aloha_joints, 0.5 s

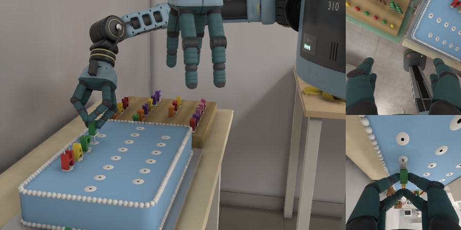R joints 85 44 -92 82 -73 52 54, 595 -122 997, 23 54 -81, -92 40 0, 8, tips 18 -11 130, 19 13 130, -19 5 128, -19 -5 128. L joints 130 50 -109 100 -64 98 -42, 452 225 1185, 0 0 -100, 0 -100 0, 112, tips 19 66 131, 19 -66 131, -19 -66 131, -19 66 131. Torso joints 747. Base. Camera 603 815 1314, -19 -93 -31, -98 20 1
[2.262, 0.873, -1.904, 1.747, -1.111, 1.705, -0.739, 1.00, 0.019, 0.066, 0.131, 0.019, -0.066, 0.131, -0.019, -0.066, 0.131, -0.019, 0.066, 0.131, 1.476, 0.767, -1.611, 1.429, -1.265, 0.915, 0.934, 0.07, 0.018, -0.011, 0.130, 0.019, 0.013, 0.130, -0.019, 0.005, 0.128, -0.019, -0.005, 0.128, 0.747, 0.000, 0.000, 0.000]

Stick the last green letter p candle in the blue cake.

[2.261, 0.872, -1.905, 1.745, -1.111, 1.705, -0.740, 1.00, 0.019, 0.066, 0.131, 0.019, -0.066, 0.131, -0.019, -0.066, 0.131, -0.019, 0.066, 0.131, 1.437, 0.757, -1.619, 1.409, -1.272, 0.882, 0.911, 0.00, 0.018, 0.006, 0.122, 0.019, -0.017, 0.112, -0.019, -0.016, 0.115, -0.019, 0.016, 0.115, 0.747, 0.000, 0.000, 0.000]
